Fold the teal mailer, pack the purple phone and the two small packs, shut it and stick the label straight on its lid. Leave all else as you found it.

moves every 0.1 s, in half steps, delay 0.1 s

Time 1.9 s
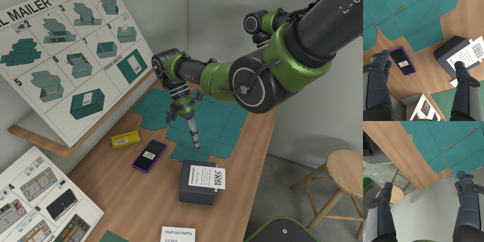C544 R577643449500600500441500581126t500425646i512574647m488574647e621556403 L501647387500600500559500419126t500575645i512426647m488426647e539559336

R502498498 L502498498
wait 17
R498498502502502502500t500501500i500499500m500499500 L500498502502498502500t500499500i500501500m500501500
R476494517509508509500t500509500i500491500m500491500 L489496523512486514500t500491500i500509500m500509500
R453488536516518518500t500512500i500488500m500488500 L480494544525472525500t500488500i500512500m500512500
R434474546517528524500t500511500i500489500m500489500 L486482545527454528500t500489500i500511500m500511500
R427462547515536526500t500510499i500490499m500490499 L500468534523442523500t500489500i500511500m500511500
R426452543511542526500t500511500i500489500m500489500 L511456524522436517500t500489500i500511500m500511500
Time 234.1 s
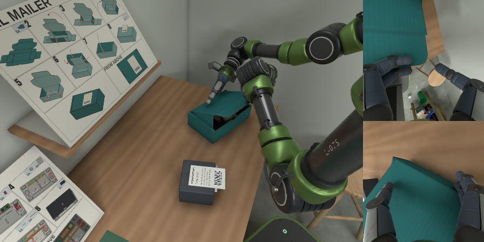C544 R530662451455586475528540587126t500428646i512571647m488573646e611585419 L573643432513590541575464556042t500530630i512471630m488472630e564614315

Rm500496501 L498518502524502519500
Rm500495502 L496512503518502514500m500498502
Rm500493503 Lm500497503
hold
Rm500491503 L497502506m500496504
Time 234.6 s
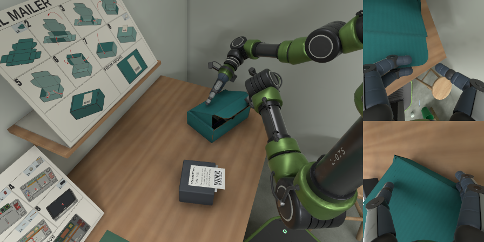C544 R530662451454585475527540588126t500428646i512571647m488575645e610584420 L573646432501585553579467552041t500530630i512471630m488473629e565615308

Rm500490504 Lm500495504
Rm500489504 Li500500501
R505502495m500489504 Lm500494504
Rm500488504 L495502505499502496500
L495502507493502491500m500494504
Rm500487504 L493506509491502491500m500494504
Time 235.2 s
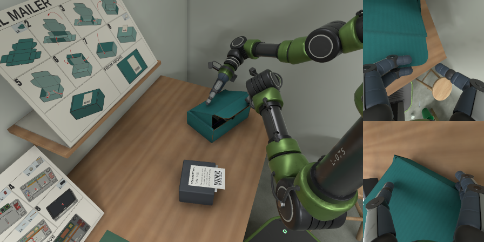C544 R530662451454586475526540588126t500428646i512571647m488574645e610584420 L573646432501585553579467552042t500530630i512471631m488473630e565615307

L491512511497502496500m500493504
Rm500486504 L491516511504502502500
L491520511513504510500i500499500
Rm500485504 L491518511515504512500m500492504
hold
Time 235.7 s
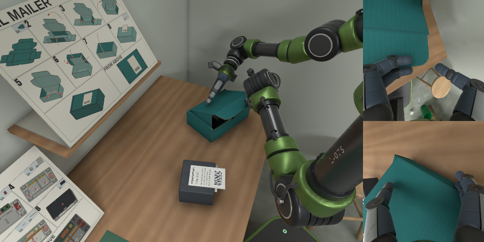C544 R530661451454585475525540588126t500428646i512571647m488574645e610583420 L573648432503586551578466553041t500530630i512472630m488473630e565615309

Rm500484505 L493508509i500498502m500492504
Rm500484505
Rm500485504 Li500499503m500495501
hold
Lm500498499
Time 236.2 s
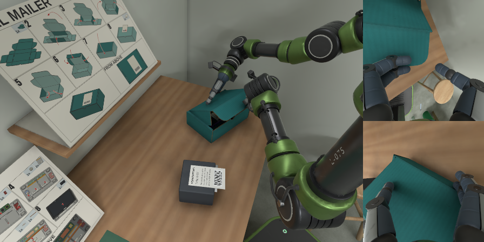C544 R530662451455586475526540588125t500428646i512571647m488569647e610584420 L572649433499584555580467551044t500530630i512471630m488467634e565615308

Rm500489503 Lm500500499
Rm500490503 Lm500501498
L498502502507502505500m500501498
Rm500491503 L498506502515502512500i500499503m500501498
L500510502522502517500m500502499
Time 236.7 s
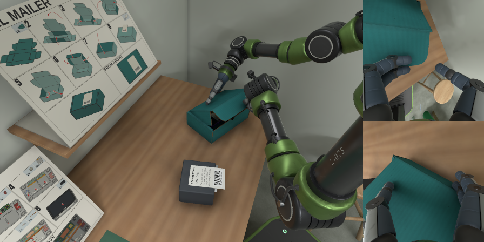C544 R530662451455586475527540588124t500428646i512571647m488568647e610585419 L572649433499583555580467551044t500530630i512471630m488468632e565615307

Rm500492503 L500512502526502521500m500502499
L500512502526502521500i500498502
Rm500493502 L498514502525502523500
L498512504526500521500i500497501m500502500
L496514503527500524500
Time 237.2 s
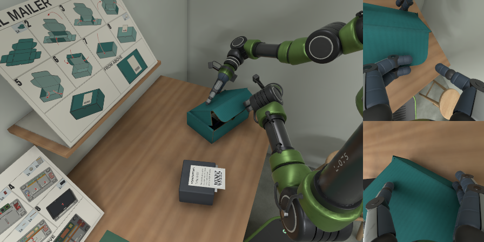C544 R530662451455586475527539588125t500428646i512571647m488569648e610585419 L572652434488573568584471545043t500530630i512472632m488469630e565615301

Ri500499500m500497501 L495512505526500521500m500502500
Rt500504501i500496501 L495512505524502521500m500502500
Rt500506502i500495502 L495510505524502519500i500497500m500502500
Ri500496501 L495510505524502519500
Rm500497501 L495510507522502519500i500497500
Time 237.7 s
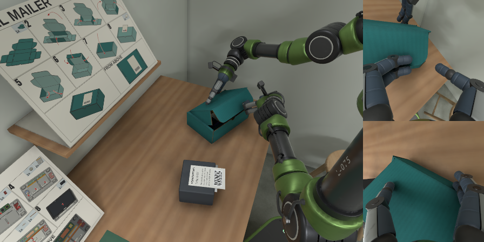C544 R530662451455586475527540588122t500430646i512568647m488569647e610585419 L571654435478557579588477541043t500530630i512471632m488470630e565615298

Rt500502501 L495508507522500519500
Rt500501500i500501500m500497501 L495508509522500519500i500498500m500502501
L495508509522500519500
Ri500502500 L495506507516502514500
Rm500498500 Li500499500
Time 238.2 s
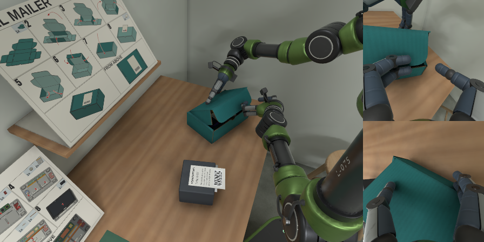C544 R530661451455585475527540587121t500431647i512567648m488570647e610585419 L570656436471541586591484538043t500530630i512470631m488471631e565615297

Rt500501500i500501499
Rt500500501 Li500500499
Rt500499500
Ri500501500m500499501 Li500501500m500500501
Ri500502500 L499498504504500502500m500499500
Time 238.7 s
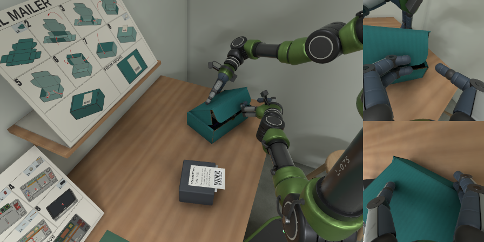C544 R530662451454585475528540587122t500430647i512568647m488570646e611585419 L569657436470537588592485537042t500530630i512470630m488472631e565615297

L497502506509502507500
L495506509516502514500i500501500
Rt500502500i500498500m500497501 L491508511520502519500
Rt500503501i500497501m500496501 L490508513524500521500
Rt500504501 L488508513524500521500
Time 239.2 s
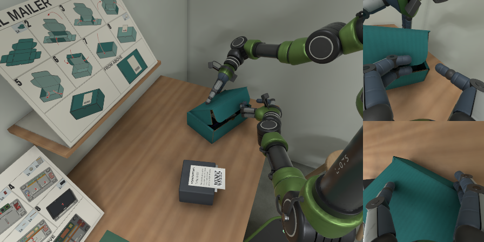C544 R530661451455585475528540587122t500430646i512569647m488571647e611585419 L568658437468527591593490536042t500530630i512471631m488472630e565615299

Rt500503501 L488508513524500519500m500499501
Rt500502501m500498501 L488508515522500519500
Rt500501500i500501499 L488508513518500514500m500498501
L493504511502502502500
L497500506486502486500
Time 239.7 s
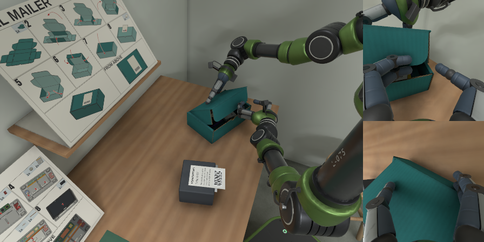C544 R530661451454585475528541587121t500430646i512567648m488570647e611585419 L566660440465509593594497535042t500530630i512471630m488472631e565615304

Rt500501500i500501500m500498500 L500496502471502474500
Rt500501500i500501500m500499500 L500494500466500467500m500499500
Rt500499500i500501500 L498494500464500467500i500500501m500500499
Ri500501500 L498494500466498469500m500501499
L498498500476498479500
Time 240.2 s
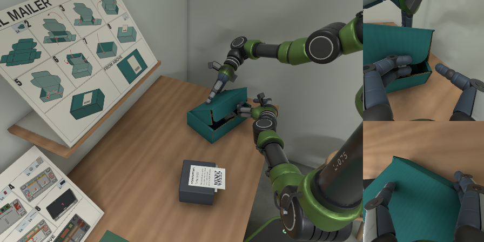C544 R530662451455586475528540587123t500430646i512569647m488571646e611585419 L567660440470533589592487536043t500530630i512471630m488470631e565615302

L498498500
hold
L500498500498502498500i500498502
Li500497502
Rt500501500
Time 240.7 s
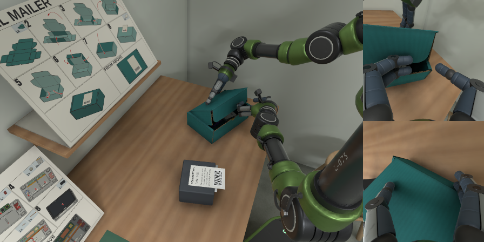C544 R530662451455586475528540588124t500429646i512570647m488571646e611585419 L566660440472542586591483538042t500530630i512473630m488471630e565615302

Li500497502
R503502494500502498500 L500500500495500495500
R503504494502504496500 L502502498489500489500i500496502
R501506492507504495500 L502508498482500482500
R499508492511506493500 L502514496477500477500
R499510492513506492500t500499500 L502518496473500476500i500496502
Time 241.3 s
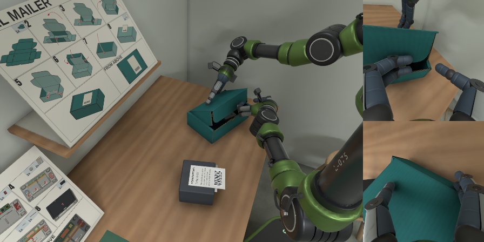C544 R530662451456587477529538588123t500430646i512570647m488571646e611587418 L567660439474548584590481539042t500530630i512472630m488471630e565615302

R497510492515508492500 L503524494473500474500
R497512492515508492500 L503524494475500477500
R497512490517510492500 L503524494476500479500i500496502
R497510492513508492500t500501500 L502516496482500484500i500496502
Rt500503501 Li500496501
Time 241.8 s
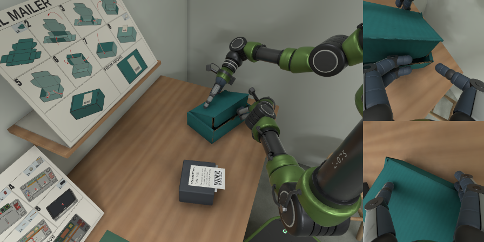C544 R529664450459591488534527590126t500428645i512570647m488572646e613592411 L568665438483565574586474543042t500530630i512471631m488471630e565615305

Ri500499500m500497501
hold
Rt500503501
Ri500501500
Rm500498501
R501506494504504497500t500502501 L500498498i500498500
R501506494506504497500 L502498496
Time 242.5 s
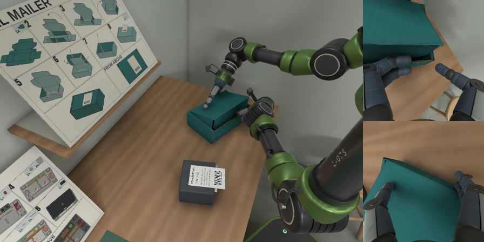C544 R529664450461592491535524590126t500427645i512570647m488572646e614593410 L568667437486570570585472544043t500530630i512470631m488471630e565615306

R499508494509504495500 L509496489
R499510492511504495500t500504501i500499500m500497501 L514494484
Rt500505502m500497501 L521494474i500499500
R499508494509504495500t500506502i500498500m500497501 L524494471i500501500
Rt500505502i500499500 L519496476i500503499
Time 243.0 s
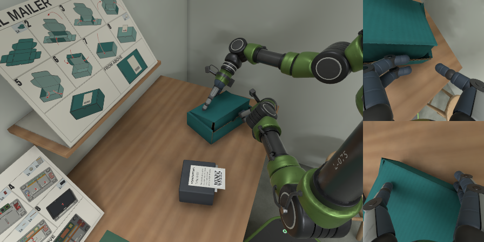C544 R529665450462592495537521590126t500426644i512569647m488570647e614595408 L571666435486569571585472544045t500530630i512466632m488471630e565615303

Rt500503501i500502499m500501499 Li500505499
Rt500503501 Li500504499
L502498500
Rt500504502i500501500m500501500
R500506498504500499500t500505502
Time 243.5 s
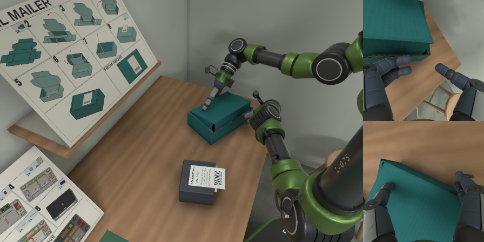C544 R529665450463593496538519590126t500426644i512570646m488570646e614595407 L573666433486569571585472544043t500530630i512471631m488471630e565615301

Rt500506502 L499474492492500499500
Rt500506502 L496438483480500499500
Rt500507503 L478416479470498500500
Rt500507503 L454418484466494502500
Rt500508503 L424444494465490504500
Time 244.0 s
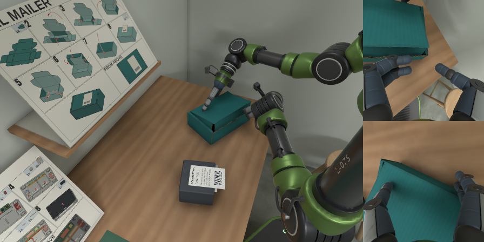C544 R529665449463593496538519590126t500426645i512570647m488571646e614595407 L571657430486577563585477547042t500530630i512471631m488471630e565615300

L402474506469488506500
Rt500508503 L389496516473486507500
Rt500509503 L385508520475488507500
L410522513481490508500
L450540500
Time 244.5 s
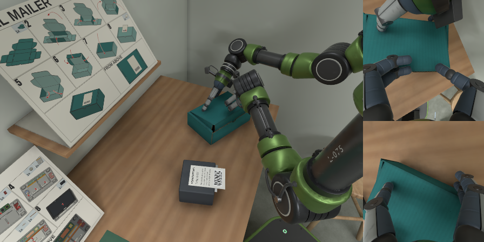C544 R529665449463593496538519590126t500427645i512570647m488571647e614595407 L550653432479587544581491557042t500530630i512471631m488471630e564614311

R500498502 L487552488
R497490506t500509503 L506550487
R502474514 L509540489
R511456522t500503501 L507532491
R525444527t500496498 L505526493m500500501
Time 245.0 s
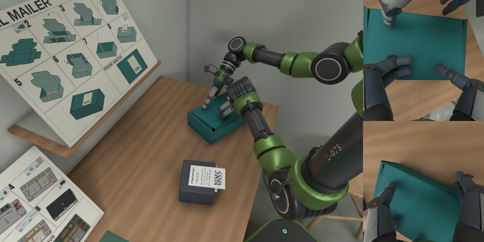C544 R528663451463593497538518591118t500435648i512570647m488571647e614595407 L547662431477588541581494559042t500530630i512471631m488471630e563614313

R530438530t500493498 L505524495
R546436534500502500500t500494498 L504520497m500499501
R568436539496506499500 L502514498
R582450535490516501500 L502510498
R586470525484526502500 L502506498
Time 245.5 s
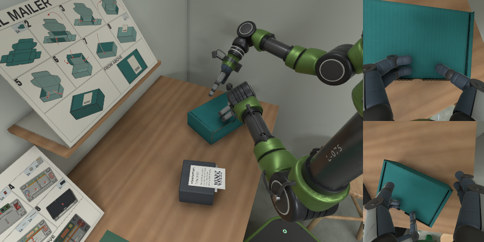C544 R537651458463593497540518590124t500429646i512570647m488571647e619597408 L548666430476588541581494559042t500530630i512471631m488472630e563614312

R579490514479534503500 L502496498m500499502
R572504507477538503500 L502480498
R566510502477540503500 L500454498m500499502
R563510500477540503500 L500426498
R551508498484532502500 L500428498
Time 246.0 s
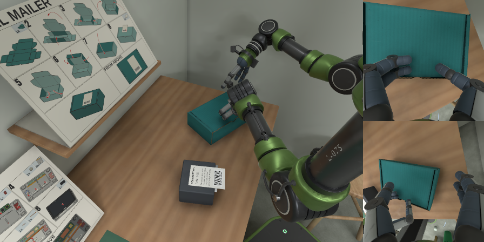C544 R553649461460591493560532573125t500429646i512570647m488571647e630603405 L548662430477588541581494559043t500530630i512471631m488470631e563614312

R530504500490520501500 L500452498m500501499
L500480498
hold
hold
hold
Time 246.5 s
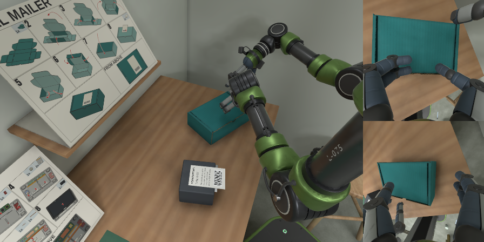C544 R558650461459591492568536564125t500429646i512570647m488571647e635606401 L548655430477588541581494559042t500530630i512471631m488471631e563614312

Li500499500
Lt500507506i500494506m500494506
Lt500521515i500479515m500479515
Lt500536516i500469516m500469516
Lt500536510i500466511m500466511
Li500478503
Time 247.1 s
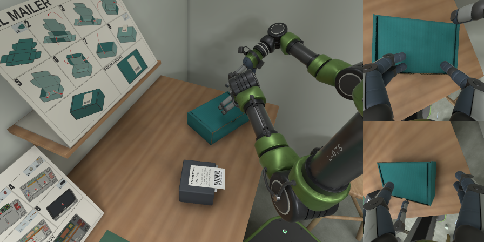C544 R558650461459591492568536564125t500429646i512570647m488571647e635606401 L548655430477588541581494559080t500549643i512453644m488453644e563614312

hold
Lt500505499i500493499m500493499
hold
Rt500505500i500495500m500495500 L502498488496502503500t500495500i500504499m500503499
Rt500512500i500488500m500488500 L500492454480512516500t500488500i500511500m500511500
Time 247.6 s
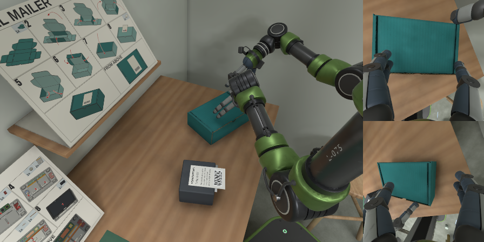C544 R558650461459591492568536564125t500429646i512570647m488571647e635606401 L548655430477588541581494559126t500575645i512427647m488427647e563614312

Ri500488500m500488500 L497488413462524531500t500488500i500511500
R500498498t500511500i500489500m500489500 L497482383450532544500t500490499i500510499m500510499
Rt500511500i500489500m500489500 L496484370447532552500t500489499i500510499m500510499
Rt500511500i500489500m500488500 L497484367446530558500t500489500i500511500m500510500
Rt500511500i500489500m500488500 L497488365450528560500t500488500i500512500m500511500
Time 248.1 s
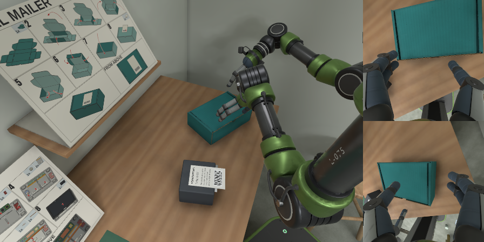C544 R558650461459591492568536564094t500444646i512555647m488555647e635606401 L547653413462589524587525544100t500560645i512443647m488442647e564615308

Rt500511495i500489494m500488494 L497492365453528565500t500487500i500513500m500512500
Rt500511490i500488490m500488489 L497500363459526567500t500488500i500512500m500511500
Rt500513485i500487485m500487485 L497506363465522570500t500488500i500512500m500512500
Rt500512488i500489489m500489489 L497514363471520571500t500488500i500512500m500512500
Rt500511492i500489493m500490494 L497518365477518574500t500488500i500512500m500512500
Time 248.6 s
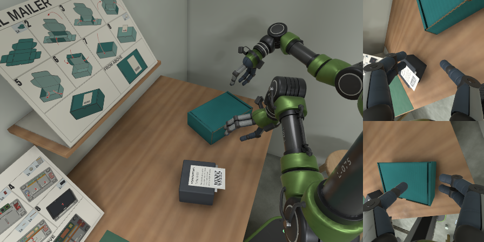C544 R558650461459591492568536564057t500462637i512536638m488535637e635606401 L546652385428569509569571513066t500542645i512460647m488458647e564615293

Rt500506498i500495499m500495499 L495520364483518572500t500488500i500512500m500512500
Rt500506497i500495498m500495498 L495518368492516565500t500488500i500512500m500512500
Rt500504499i500496499m500496499 L493516380495512552500t500497499i500502499m500503499
Rt500505498i500495498m500496498 L495512415500508534500t500489497i500508498m500509498
Rt500509496i500493497m500493497 L496506451t500499500i500501500m500502500
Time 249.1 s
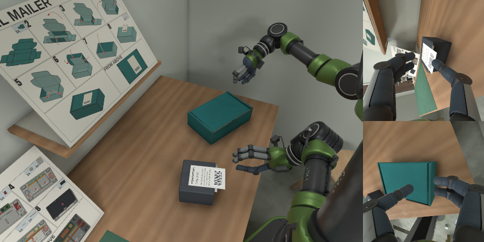C544 R558650461459591492568536564034t500474629i512525631m488525630e635606401 L545655358405529513529596497033t500525645i512476647m488474647e552611276

Rt500501500i500499500m500499500 Lt500491498i500507499m500507499
Rt500504499i500497500m500496500 Lt500501502i500501501m500502501
Rt500496503i500502502m500502502 L502500498t500496499i500504499m500504499
Lt500490497i500508498m500509498
Rt500497502 Lt500502501i500499501m500500501
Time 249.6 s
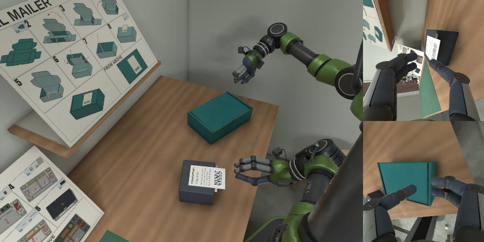C544 R558650461459591492568536564025t500479628i512521630m488520630e635606401 L544655352403521515521598496024t500520645i512480646m488479646e547609274

hold
L498514500500498500500
L494536501500496502500
L487554504
L481558506500496500500
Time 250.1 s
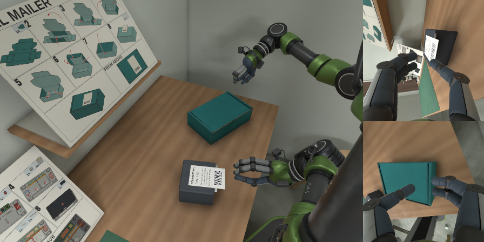C544 R558650461459591492568536564029t500476630i512522631m488522631e635606401 L544657352403521514521598497025t500522646i512479647m488480647e548610274

L473546505500496500500
L467530504
L463514503
L463504503
L471500502
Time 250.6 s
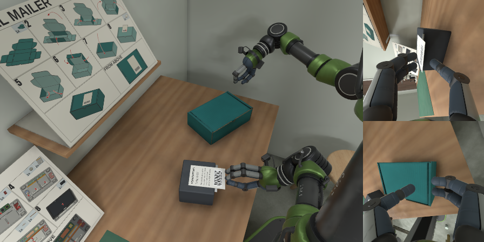C544 R558650461459591492568536564029t500476630i512522631m488522631e635606401 L538666353403521511520598497025t500522646i512479647m488480647e552610274

L484500500
hold
hold
hold
L500498500t500494500i500505500m500506500
hold
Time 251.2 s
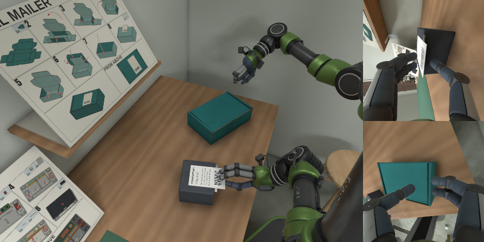C544 R558650461459591492568536564029t500476630i512522631m488522631e635606401 L534666354403521511521598497026t500522646i512479647m488480647e554610272

Li500506500m500506500
Lt500494500i500506500m500506500
Lt500494500i500506500m500506500
Li500506500m500506500
Lt500494500i500506500m500506500
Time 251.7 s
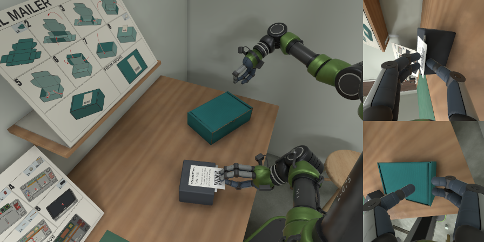C544 R558650461459591492568536564029t500476630i512522631m488522631e635606401 L534666354403521511521598497009t500514646i512487647m488488647e554610272

Lt500494500i500506500m500506500
L502496498t500494500i500506500
L506486497t500497499i500502499m500503499
L510474497t500495497i500504498m500506497
L519458496t500491495i500506496m500508496
